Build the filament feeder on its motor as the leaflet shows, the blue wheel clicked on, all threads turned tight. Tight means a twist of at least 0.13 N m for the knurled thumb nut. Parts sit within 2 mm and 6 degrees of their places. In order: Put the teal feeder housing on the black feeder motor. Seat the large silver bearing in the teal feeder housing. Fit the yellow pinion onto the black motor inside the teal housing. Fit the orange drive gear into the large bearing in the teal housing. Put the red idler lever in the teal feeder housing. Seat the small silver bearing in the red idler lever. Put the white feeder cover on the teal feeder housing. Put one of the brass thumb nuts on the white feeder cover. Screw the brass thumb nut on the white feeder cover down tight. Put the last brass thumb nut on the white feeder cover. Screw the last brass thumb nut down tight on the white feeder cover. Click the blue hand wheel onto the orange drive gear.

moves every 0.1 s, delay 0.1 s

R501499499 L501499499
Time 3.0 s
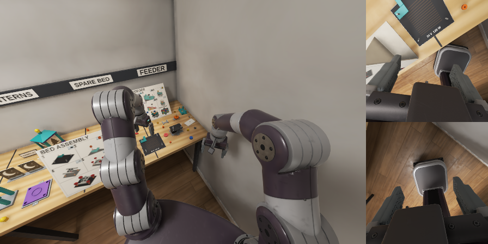C544 R539645340500600500595500468094e546547284 L441642375500600499595499470094e453550317

L501498495
L500496489500499500500
L499493477500497500500
L499491464501495500500
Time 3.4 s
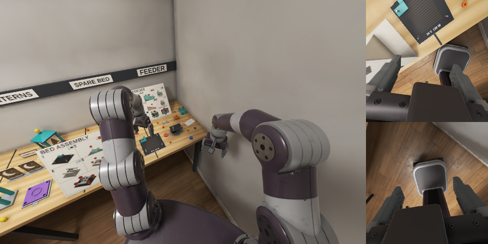C544 R539645340500600499595500468094e546547284 L440641370500600499596499472094e453547313

L498488454500494500500
L498487448500494500500
L498486446500494500500
L498486445499494500500
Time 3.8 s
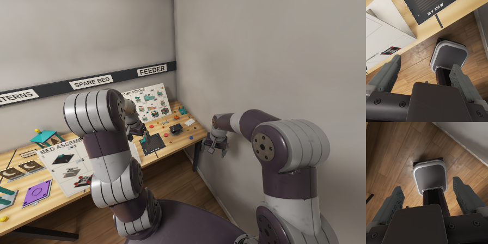C544 R539645341500600499595500468094e546547284 L439636349500600501598500481094e456539294

L498487448499494500500
L498488452499494501500
L498491462499495501500
L499494474499497500500
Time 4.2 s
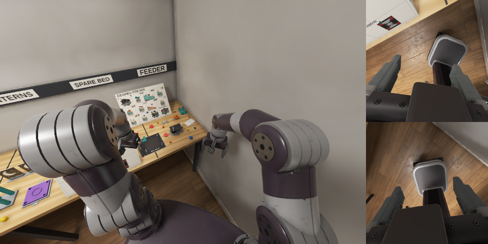C544 R539645341500600499595500468094e546547285 L438631330500600502599500489094e461536276

L500496486
L500498495499499500500
hold
hold
